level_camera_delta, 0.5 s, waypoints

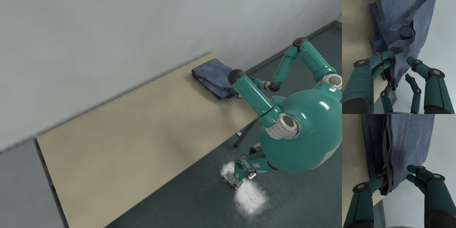R 597 1106 1034, -57 55 61, -36 -83 42, 34, tips 0 -26 146, 12 25 147, -12 24 147. L 515 1092 959, -30 56 78, -20 -83 52, 32, tips 0 25 145, 12 -24 147, -12 -24 147. Base. Camera 1195, 2 83 56, 100 -3 0

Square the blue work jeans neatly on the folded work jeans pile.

R500505499497499498529t500482500i500512500m500512500 L503498497497503499519t500509500i500490500m500491499 B500500500
